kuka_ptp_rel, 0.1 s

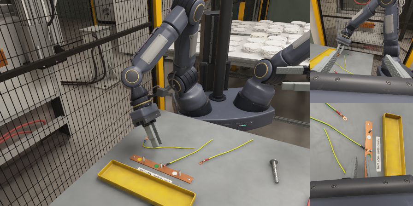R joints -39 28 -89 111 59 60 36, 439 -349 63, 48 30 -82, 83 -45 32, 18. L joints 17 30 27 89 51 90 69, 416 39 251, -37 -93 -7, -93 37 -1, 110. Torso joints 416. Camera 1031 -369 543, -87 3 -49, 6 100 -5

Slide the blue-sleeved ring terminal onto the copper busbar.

R: PTP_REL {A1 2.21, A2 0.08, A3 1.71, A4 -1.82, A5 -2.14, A6 2.26, A7 -2.12}
